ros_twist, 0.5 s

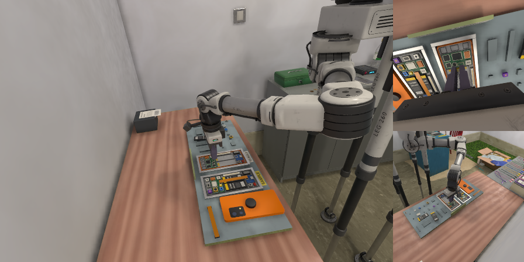R 662 38 50, -1 0 -100, 3 -100 0, 7. Base. Camera 750 642 544, -5 -85 -53, -99 12 -11

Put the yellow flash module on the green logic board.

twist: {linear: {x: 0.007, y: 0.017, z: -0.012}, angular: {x: 0.01, y: -0.02, z: 0.01}}
gripper: {position: 0.004}
cmd_vel: {linear: {x: 0.000, y: 0.000}, angular: {z: 0.000}}
